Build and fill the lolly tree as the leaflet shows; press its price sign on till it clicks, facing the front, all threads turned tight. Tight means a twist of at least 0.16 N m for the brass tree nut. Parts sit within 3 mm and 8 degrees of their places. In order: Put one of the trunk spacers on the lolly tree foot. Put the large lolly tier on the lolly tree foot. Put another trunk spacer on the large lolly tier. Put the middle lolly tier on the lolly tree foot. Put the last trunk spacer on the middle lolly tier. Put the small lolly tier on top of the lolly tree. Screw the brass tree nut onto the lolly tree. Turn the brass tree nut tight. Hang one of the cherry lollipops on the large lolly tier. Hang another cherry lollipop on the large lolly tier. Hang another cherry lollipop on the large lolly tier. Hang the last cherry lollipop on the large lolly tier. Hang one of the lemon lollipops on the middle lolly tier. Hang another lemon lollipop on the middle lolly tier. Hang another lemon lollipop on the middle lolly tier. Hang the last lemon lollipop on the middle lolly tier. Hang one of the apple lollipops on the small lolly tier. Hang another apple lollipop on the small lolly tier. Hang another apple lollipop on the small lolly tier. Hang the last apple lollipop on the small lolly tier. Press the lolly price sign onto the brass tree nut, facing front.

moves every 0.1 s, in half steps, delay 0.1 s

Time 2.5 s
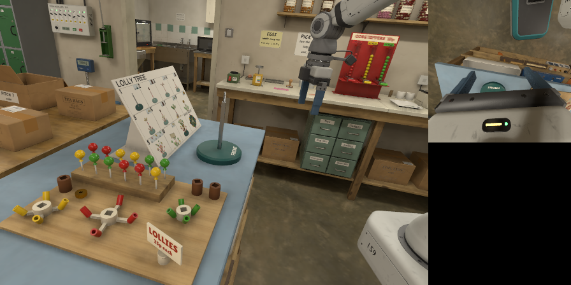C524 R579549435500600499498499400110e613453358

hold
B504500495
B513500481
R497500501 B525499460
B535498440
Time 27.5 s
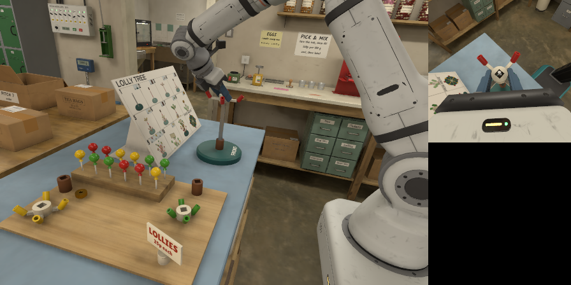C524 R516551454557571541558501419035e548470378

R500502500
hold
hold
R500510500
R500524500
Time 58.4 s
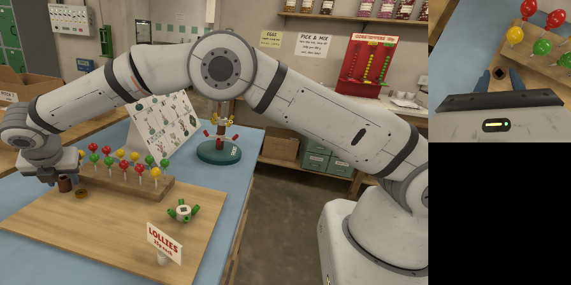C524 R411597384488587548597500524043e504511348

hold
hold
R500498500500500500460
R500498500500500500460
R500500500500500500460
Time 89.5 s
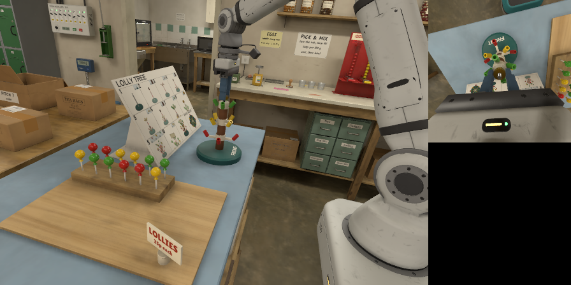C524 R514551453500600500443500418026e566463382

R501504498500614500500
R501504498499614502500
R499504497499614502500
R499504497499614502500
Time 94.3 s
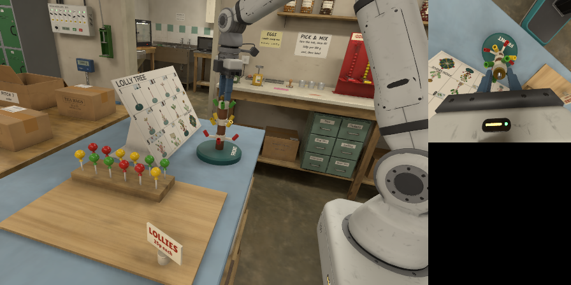C524 R514551453500600500556500417033e566463382

R500500500500384500500
R500500500500398500500
R500502500500428500500
R500500500500458500500
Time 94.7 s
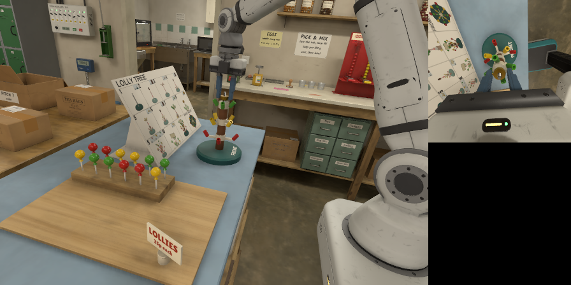C524 R514551453500600500596500471033e566463382

R500500500500482500500
hold
R500500500
R498500499500500500467
hold
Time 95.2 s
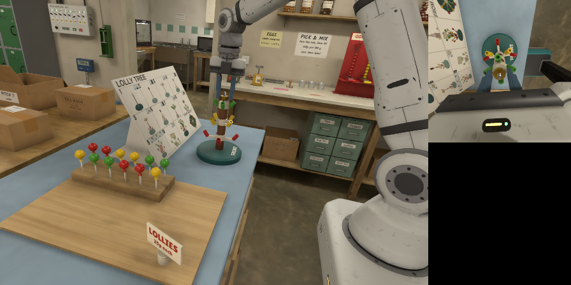C524 R514551453500600500598500478033e566463382

hold
hold
R500500500
hold
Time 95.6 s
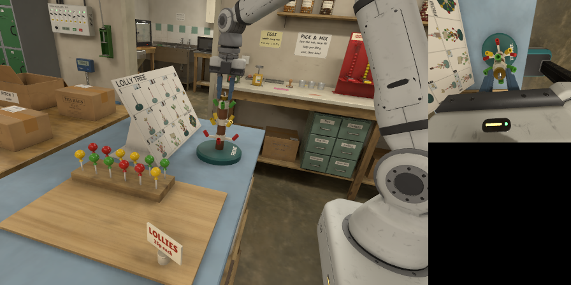C524 R514551453500600500598500479026e566463382

R500500500502518501500
R500500500500550500500
R500500500500582500500
R500500500499602502500
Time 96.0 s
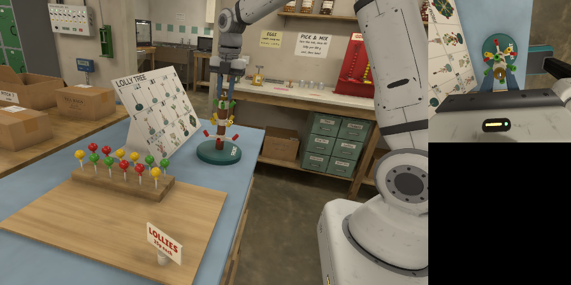C524 R514551453500600500591500458026e566463382

R500500500500610500500
R500500500500612500500
R500500500500612500500
R500500500500614500500
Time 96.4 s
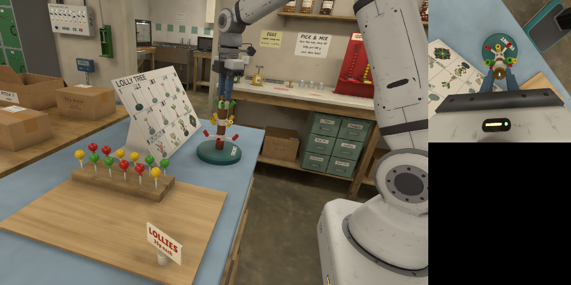C524 R514551453500600500538500407026e566463382

R500500500500614500500
R500500500500614500500
R500500500501614503500
R500500500501614503500
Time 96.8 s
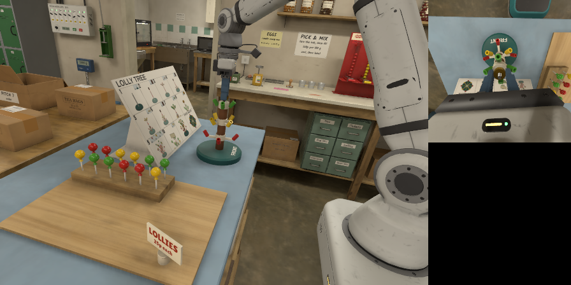C524 R514551453500600500471500404026e566463382

R500500500500612500500
R501500498500612500500
R501500498500614500500
R501500498499614502500
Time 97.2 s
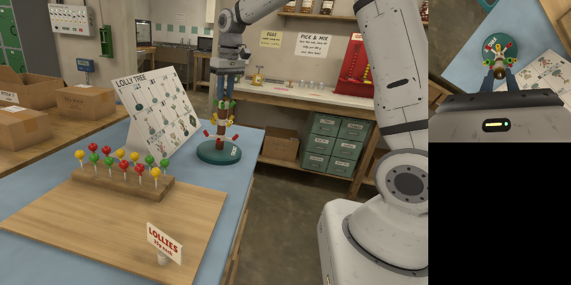C524 R514551453500600500408500461026e566463382

R501500498499614502500
R501500498499614502500
R500500500499614502500
R500500500499612502500
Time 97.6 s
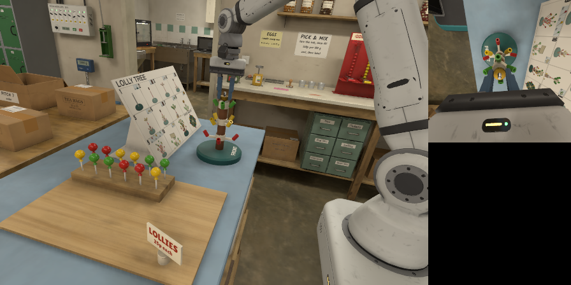C524 R514551453500600500408500538026e566463382

R500500500499612502500
R500500500499614502500
R500500500500614500500
R500500500500614500500
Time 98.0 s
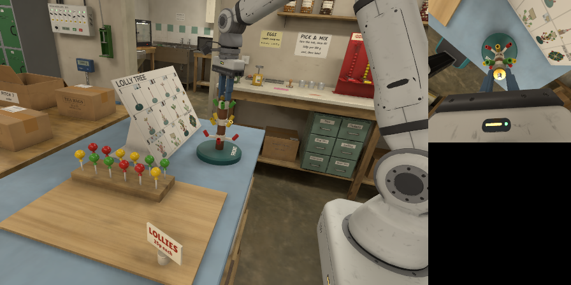C524 R514551453500600500461500592026e566463382

R500500500500612500500
R500500500500614500500
R500500500500602500500
R500500500500582500500
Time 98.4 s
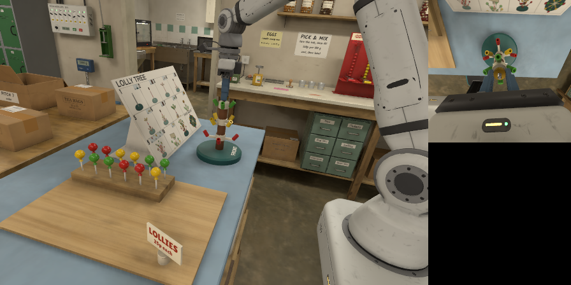C524 R514551453500600500537500593026e566463382

R500500500502552501500
R500500500500526500500
hold
hold
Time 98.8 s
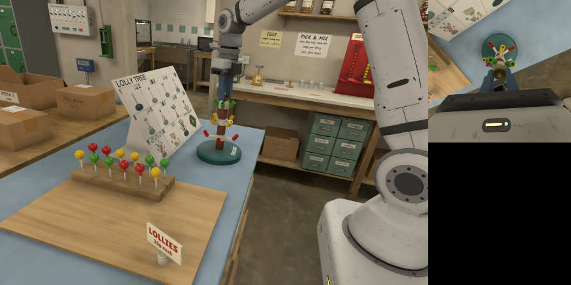C524 R514551453500600500564500577025e566463382

R500500500500500500510
R500500500500500500507
hold
hold
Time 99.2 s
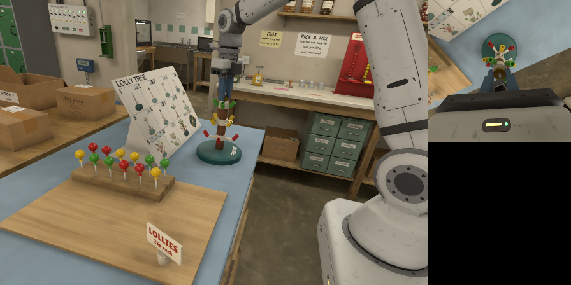C524 R514551453500600500564500577033e566463382

R500500500500496500500
R500498500500484500500
R500496500500464500500
R500496500500432500500
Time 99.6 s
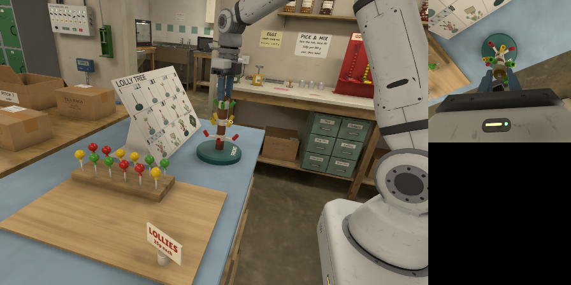C524 R514551453500600500559500581032e566463382

R500498500500402500500
R500498500500386500500
R500498500500382500500
R500500500500382500500
